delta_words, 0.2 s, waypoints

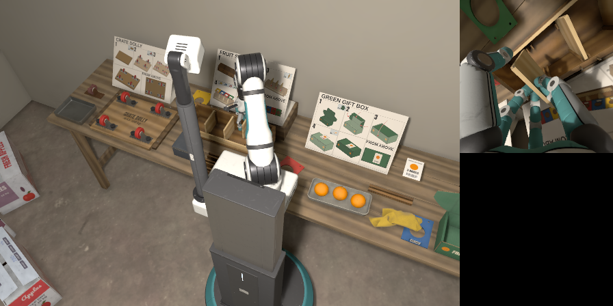R -13 1454 1367, 4 100 1, 48 -2 88, 50, tips 0 -70 147, 8 -4 147, 10 10 149, -10 10 149, -11 -4 148. Base. Camera 1653, -5 78 62, 100 7 0

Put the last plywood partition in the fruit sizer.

R right 1 down 23 away 1 tipaway 0 close 15t500500500i486504491m494496497r508494496l511504494 B500500500
